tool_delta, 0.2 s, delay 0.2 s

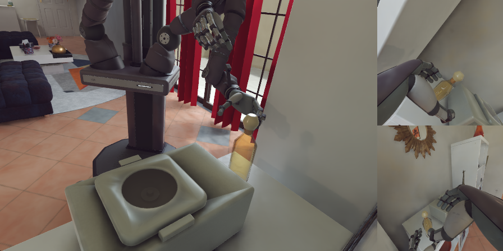R 118 96 696, 52 67 -52, -53 -22 -82, 60, tips 15 5 139, 21 80 141, 4 80 141, -12 80 136, -28 82 121. L 171 288 602, -42 20 -89, -90 1 43, 86, tips 15 9 139, 21 -93 140, 4 -92 140, -13 -93 136, -27 -96 121. Camera 447, 4 48 87, 100 -8 0

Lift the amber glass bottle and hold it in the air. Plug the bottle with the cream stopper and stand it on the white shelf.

R500500500500500500501t500500500i500500500m500501500r500500500l500499500 L501501498500500500501t500500500i500500500m500501500r500500500
